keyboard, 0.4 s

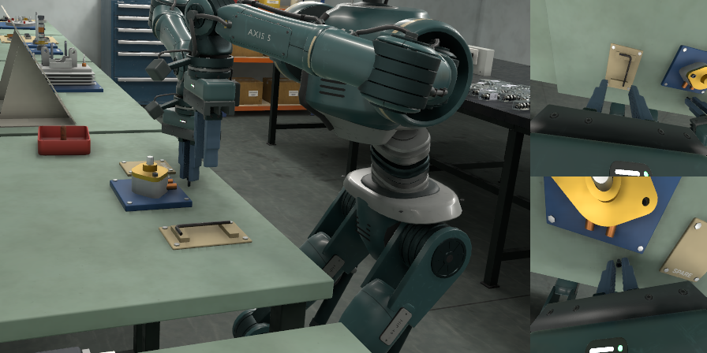R -121 390 1282, 0 100 1, -81 -1 59, 13. L -72 278 1018, 0 100 0, -37 0 93, 38. Base. Camera 417, 2 29 96, 100 -7 0

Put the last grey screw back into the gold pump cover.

R> x13
